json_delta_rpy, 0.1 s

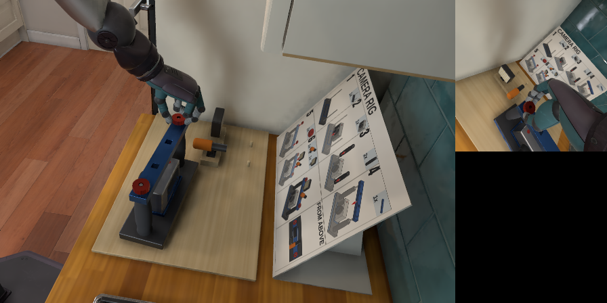R 499 292 166, -1 1 -100, 84 54 0, 21, tips 15 29 124, 24 64 125, 6 65 125, -10 43 56, -22 42 50. Camera 753 -268 643, -18 72 -68, 94 33 10

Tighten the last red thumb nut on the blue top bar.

{"arm": {"position": {"x": 0.0, "y": -0.1, "z": -1.0}, "rotation": {"roll": 0.0, "pitch": 0.0, "yaw": -5.5}, "grip": 0.06}}
